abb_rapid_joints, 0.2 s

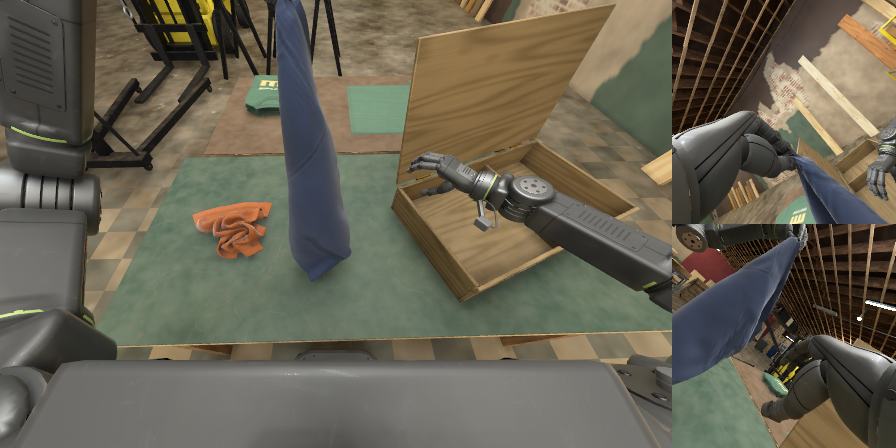R joints 32 73 -48 112 158 -19 -90, 509 -198 293, 43 56 -71, 43 56 71, 52, tips 13 7 105, 18 72 105, 3 72 105, -11 72 102, -23 75 92. L joints 75 38 -30 104 102 -60 -9, 495 62 614, 24 -68 -70, -23 66 -72, 0, tips 12 -32 105, 18 -43 106, 3 -42 107, -10 -38 102, -23 -39 92. Torso joints 801. Base. Head 0 56. Camera 125 -1 679, 56 0 -83, 0 -100 0
T_ROB_R: MoveAbsJ [32.5,72.9,-47.8,111.6,158.3,-18.6,-89.6], vmax, fine, tool0;
T_ROB_R: g_MoveTo 52.3;
T_ROB_R: Set_thumb [12.8,6.8,104.7];
T_ROB_R: Set_index [18.1,71.7,105.1];
T_ROB_R: Set_middle [3.4,71.8,105.1];
T_ROB_R: Set_ring [-10.7,72.2,102.1];
T_ROB_R: Set_little [-23.2,74.9,91.8];
T_ROB_L: MoveAbsJ [75.0,38.2,-29.9,104.0,102.2,-59.6,-8.5], vmax, fine, tool0;
T_ROB_L: g_MoveTo 0.0;
T_ROB_L: Set_thumb [11.6,-32.0,104.9];
T_ROB_L: Set_index [18.2,-42.5,105.6];
T_ROB_L: Set_middle [2.7,-41.7,106.6];
T_ROB_L: Set_ring [-10.4,-37.9,102.1];
T_ROB_L: Set_little [-22.8,-39.4,91.9];
Set_torso [801.1];
Set_base [0.0,0.0,0.0];
Set_head [0.0,56.0];

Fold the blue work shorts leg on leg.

T_ROB_R: MoveAbsJ [35.6,71.1,-49.2,108.5,156.1,-23.8,-87.5], vmax, fine, tool0;
T_ROB_R: g_MoveTo 52.4;
T_ROB_R: Set_thumb [12.9,6.9,104.7];
T_ROB_R: Set_index [18.1,71.9,105.1];
T_ROB_R: Set_middle [3.5,72.0,105.1];
T_ROB_R: Set_ring [-10.7,72.4,102.1];
T_ROB_R: Set_little [-23.3,75.5,91.9];
T_ROB_L: MoveAbsJ [77.7,35.9,-28.1,100.3,108.1,-63.7,-11.7], vmax, fine, tool0;
T_ROB_L: Set_thumb [21.3,-78.9,70.1];
T_ROB_L: Set_index [14.7,-16.3,89.7];
T_ROB_L: Set_middle [5.2,-24.9,96.3];
T_ROB_L: Set_little [-22.9,-40.1,91.9];
Set_base [0.0,-0.2,0.0];
